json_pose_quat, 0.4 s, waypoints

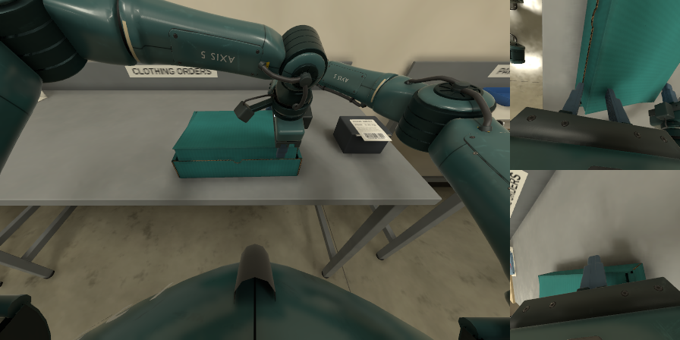R 724 -54 66, 45 49 -74, 5 -85 -53, 0. L 459 -61 101, 34 0 -94, 94 2 34, 40. Base. Head 0 45. Camera 111 0 362, 71 0 -71, 0 -100 0
{"right": {"position": [0.724, -0.054, 0.066], "rotation": [0.275, -0.933, 0.042, -0.230], "gripper": 0.000}, "left": {"position": [0.459, -0.061, 0.101], "rotation": [0.122, 0.688, 0.704, 0.122], "gripper": 0.040}, "base": [0.000, 0.000, 0.000], "head": [-0.001, 0.787]}

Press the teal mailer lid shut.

{"right": {"position": [0.729, -0.056, 0.077], "rotation": [0.275, -0.932, 0.044, -0.233]}, "left": {"position": [0.457, -0.061, 0.095], "rotation": [0.059, 0.696, 0.713, 0.060]}, "base": [0.001, 0.000, 0.000]}
